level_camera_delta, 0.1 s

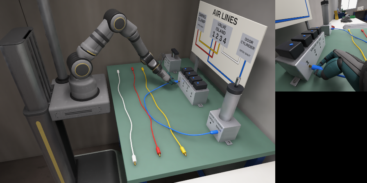R 217 613 969, 72 64 27, 21 17 -96, 4, tips 14 26 104, 14 49 105, 5 38 53. Base. Camera 655, 0 58 82, 100 0 0

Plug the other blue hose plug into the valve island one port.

R506499502500500500496t501509497i502491497m500500500 B500500500
